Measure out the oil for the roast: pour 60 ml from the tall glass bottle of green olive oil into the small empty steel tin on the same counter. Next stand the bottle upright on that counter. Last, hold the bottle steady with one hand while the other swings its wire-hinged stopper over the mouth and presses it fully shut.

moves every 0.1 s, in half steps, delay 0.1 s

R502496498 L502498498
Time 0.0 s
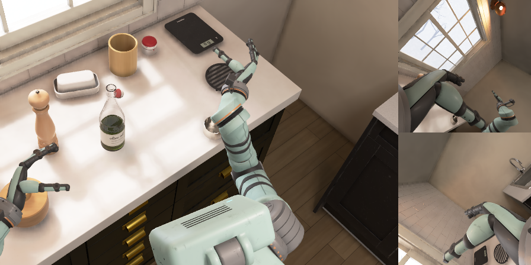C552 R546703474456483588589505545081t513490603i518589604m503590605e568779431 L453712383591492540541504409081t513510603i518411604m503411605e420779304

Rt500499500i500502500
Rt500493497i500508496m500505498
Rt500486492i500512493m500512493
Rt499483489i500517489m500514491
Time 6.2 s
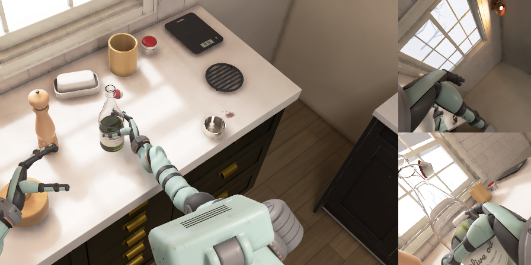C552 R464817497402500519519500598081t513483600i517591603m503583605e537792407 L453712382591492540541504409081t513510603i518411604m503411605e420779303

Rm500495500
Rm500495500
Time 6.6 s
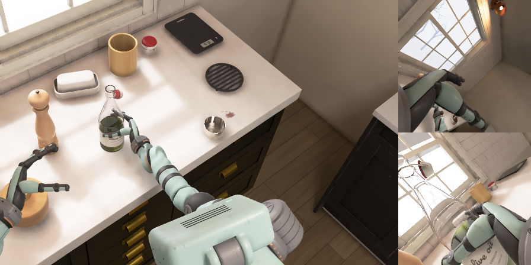C552 R464817497402500519519500598081t513483600i517591603m504579605e537792407 L453712382591492540541504409081t513510603i518411604m503411605e420779303

Rt500507503i500495502m500498500
Rt500504501m500497500
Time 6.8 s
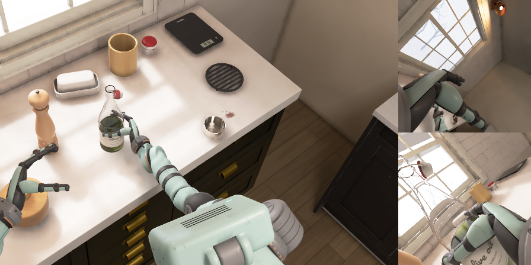C552 R464817497402500519519500598081t513487601i517588605m504578605e537792407 L453712382591492540541504409081t513510603i518411604m503411605e420779303

Rt500503501
hold
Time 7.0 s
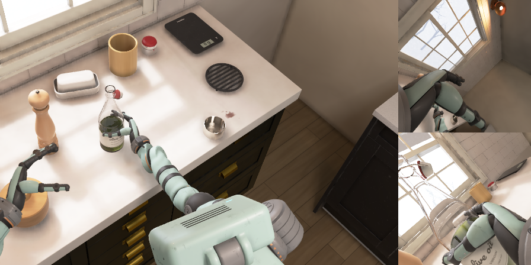C552 R464817497402500519519500598081t513487601i517587605m504578605e537792407 L453712382591492540541504409081t513510603i518411604m503411605e420779303

hold
Rt500504501i500495501m500496500
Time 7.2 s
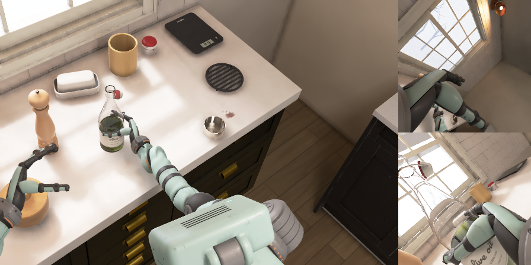C552 R464817497402500519519500598081t513488601i517588605m504578605e537792407 L453712382591492540541504409081t513510603i518411604m503411605e420779303

R502494500
R504492498t500506502i500495502m500495500
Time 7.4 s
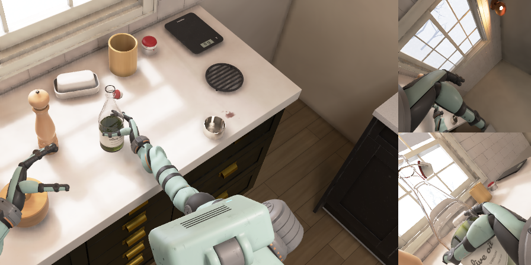C552 R464817497402500519519500598081t513488602i517587605m504578605e537792407 L453712382591492540541504409081t513510603i518411604m503411605e420779303

hold
R504492496t500506502i500495502m500493500
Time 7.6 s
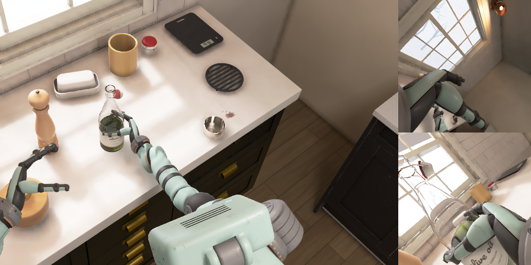C552 R464817497402500519519500598080t512490602i517585605m503579605e537793407 L453712382591492540541504409081t513510603i518411604m503411605e420779303

Rt501508502i500493502
R502492498i500490503
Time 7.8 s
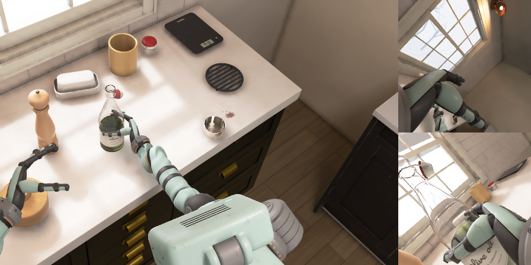C552 R464817497402500518518500598081t512490602i517588605m503579606e538793407 L453712383591492540541504409081t513510603i518411604m503411605e420779303

Rt501509502i500488503m501492500
Rt501510501i500487503m501491499
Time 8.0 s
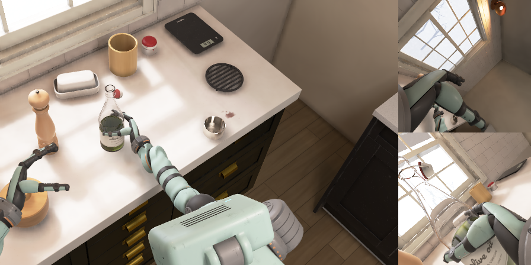C552 R464817496402500518518500598081t512490603i517589604m503579606e538793407 L453712383591492540541504409081t513510603i518411604m503411605e420779303

Rt501511502m501490499
Rt501512502i500488503m501489499
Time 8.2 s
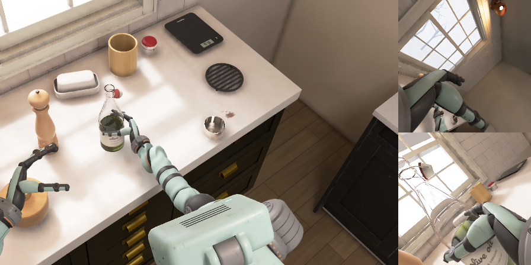C552 R464817497402500518518500598080t512490603i517587605m503580606e538793407 L453712383591492540541504409081t513510603i518411604m503411605e420779303

hold
Rt501513502i500487503m501488499
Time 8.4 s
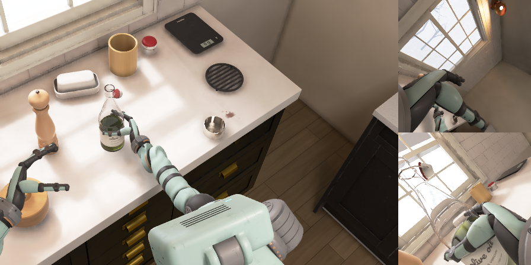C552 R464817497402500518518500598079t512491603i517586605m503579605e538793407 L453712383591492540541504409081t513510603i518411604m503411605e420779303

hold
Rt501515502i500483503
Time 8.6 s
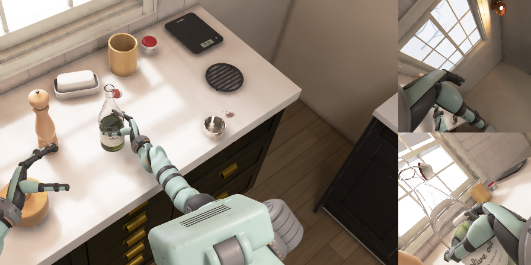C552 R464817497402500519519500598080t512491603i517588605m503579605e538793407 L453712383591492540541504409081t513510603i518411604m503411605e420779303

Rt501516502
Rt501517502i500483503m500487499
